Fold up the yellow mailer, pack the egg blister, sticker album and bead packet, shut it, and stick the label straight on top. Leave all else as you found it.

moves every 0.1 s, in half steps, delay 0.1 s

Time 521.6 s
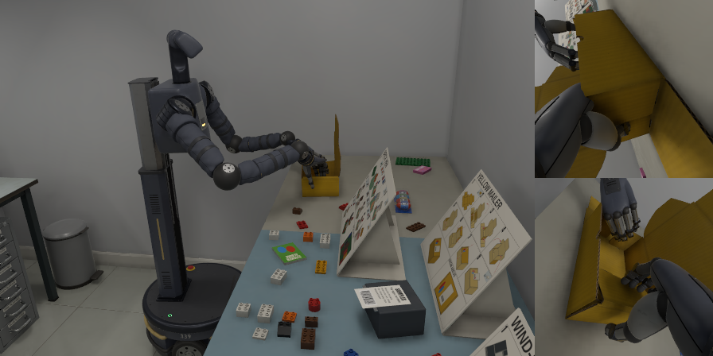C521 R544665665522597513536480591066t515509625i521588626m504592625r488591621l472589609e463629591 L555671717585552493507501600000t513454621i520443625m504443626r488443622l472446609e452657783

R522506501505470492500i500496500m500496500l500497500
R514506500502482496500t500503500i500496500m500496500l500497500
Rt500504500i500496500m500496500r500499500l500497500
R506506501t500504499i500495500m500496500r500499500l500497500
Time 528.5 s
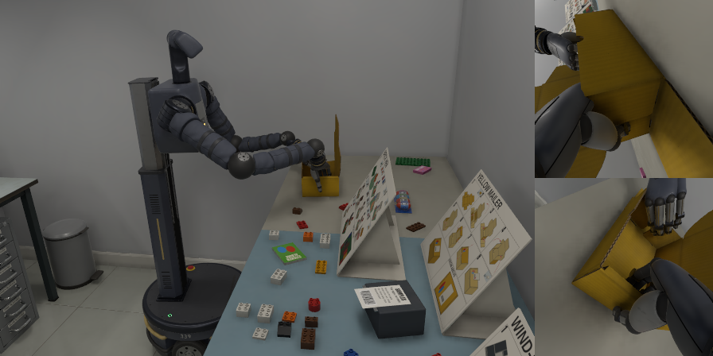C521 R547673663517598492509506599016t515535623i521565625m504565624r487564621l472564609e475623600 L556671717585552493507501600000t513454621i520443625m504443626r488443622l472446609e452657783

R506514499
R504518500t501506498
R504522500
hold
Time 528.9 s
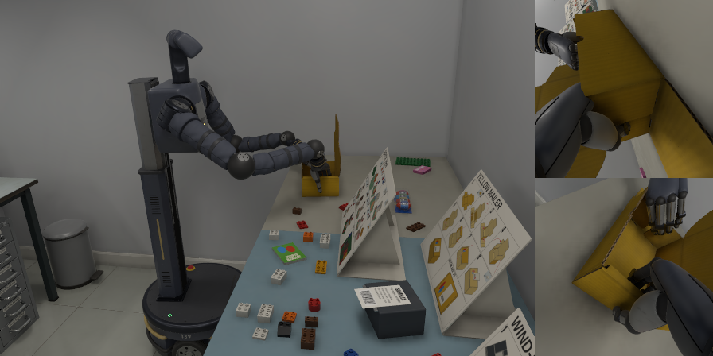C521 R547674663517598493509506599014t515535623i521564624m504564624r487563621l472563609e475624600 L556671717585552494507501600000t513454621i520443625m504443626r488443622l472446609e452657783

hold
hold
R505506497t502517494i500490497m500496498r501497499
R505500497t504531486i499482494m500492497r501495499
R504500500t505536481i499479492m500490496r501495498
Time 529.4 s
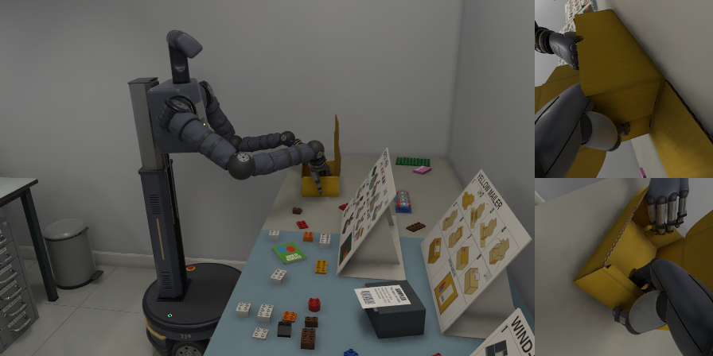C521 R548674663517598492509506599014t515535623i521564624m504564624r487563621l472563609e475624601 L556671717585552493507501600000t513454621i520443625m504443626r488443622l472446609e452657783

Rt505534482i499478492m500489496r500494498
Rl500499500
Ri500478491m500489495
Rt506533482m500489496
